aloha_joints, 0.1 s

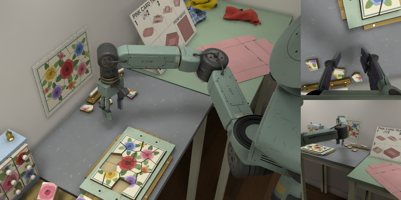R joints 55 100 -82 91 -79 98 -129, 757 -82 64, -1 1 -100, 23 97 0, 56. Torso joints 568. Base. Camera 176 680 976, 36 -65 -67, -88 -48 -1
[0.965, 1.743, -1.428, 1.588, -1.379, 1.714, -2.256, 0.47, 0.568, 0.000, 0.000, 0.000]

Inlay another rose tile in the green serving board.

[0.892, 1.731, -1.470, 1.351, -1.435, 1.701, -2.397, 0.47, 0.568, 0.000, 0.000, 0.000]
